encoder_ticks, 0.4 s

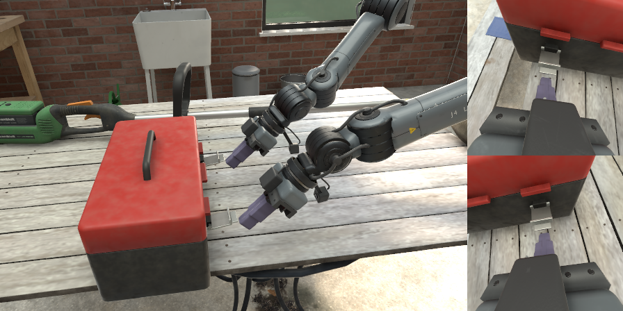R joints 28 -9 -43 37 21 -28 30, 630 -19 821, 71 0 -71, 0 -100 0, 0. L joints 14 0 -8 59 5 -28 5, 630 206 822, 71 0 -71, 0 -100 0, 0. Torso joints 589. Camera 717 714 1280, -10 -85 -51, -99 13 -2
2361,1946,1558,2466,2285,1732,2391,0,2205,2048,1953,2714,2105,1735,2104,0,589

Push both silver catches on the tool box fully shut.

2369,1958,1571,2517,2276,1685,2372,0,2219,2048,1954,2743,2104,1692,2101,1,589
